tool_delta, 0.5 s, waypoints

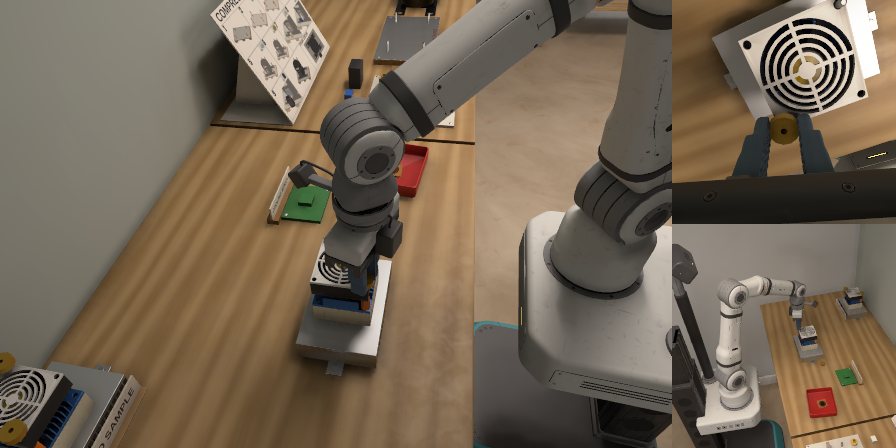R 9 506 397, 0 100 1, 49 -1 87, 23. Camera 650, -4 71 70, 100 6 0

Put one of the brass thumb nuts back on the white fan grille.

R500500501500500625492
